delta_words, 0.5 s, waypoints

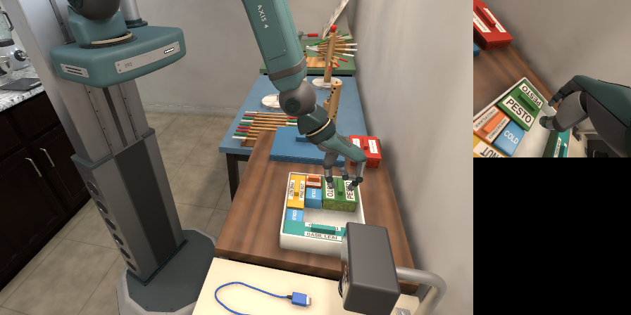R 216 444 493, -3 99 -14, 97 -1 -23, 15, tips 15 26 124, 15 68 126, 6 44 74. Base. Camera 538, -4 58 82, 100 7 0

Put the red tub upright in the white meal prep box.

R right 104 away 159 tipaway 13 cw 1 tipright 3 close 2t500502500i500499500m500500501 B500500500
